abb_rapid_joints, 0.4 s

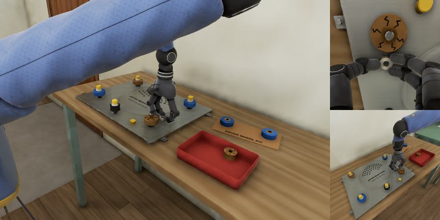R joints 122 33 -120 115 -69 19 78, 695 -151 13, 1 0 -100, -1 100 0, 15, tips 0 -20 157, 15 19 160, -15 18 160. Torso joints 516. Base. Camera 140 -768 466, 60 66 -45, 76 -65 6
MoveAbsJ [122.2,32.7,-120.2,114.8,-68.6,18.8,77.8], vmax, fine, tool0;
g_MoveTo 15.3;
Set_thumb [0.0,-19.6,157.3];
Set_index [15.2,18.9,159.9];
Set_middle [-15.2,17.7,159.7];
Set_torso [516.2];
Set_base [0.0,0.0,0.0];

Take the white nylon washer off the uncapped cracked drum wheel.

MoveAbsJ [121.5,32.8,-120.3,115.0,-68.2,17.8,77.9], vmax, fine, tool0;
g_MoveTo 0.3;
Set_thumb [0.0,-14.4,154.4];
Set_index [15.2,13.7,157.4];
Set_middle [-15.2,11.9,157.2];
Set_base [0.2,0.2,0.0];
